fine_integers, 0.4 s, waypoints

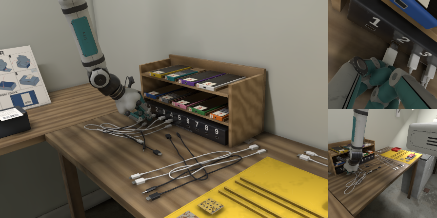R 644 246 18, 64 0 -77, -19 -97 -15, 5, tips 0 -7 145, -21 7 91, 6 9 147, 14 2 116, 11 -9 116. Base. Camera 159 -779 459, 45 82 -34, 86 -50 -7
64364,24571,1816,-28619,3530,-10332,549,0,-667,14451,-2054,717,9060,629,914,14684,1435,185,11564,1130,-939,11567,0,0,0

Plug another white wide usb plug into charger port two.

64651,24640,1898,-28642,3444,-10306,0,0,-23,14056,-1999,665,9347,446,480,14455,1356,-354,11150,1357,-640,11123,13,-22,0
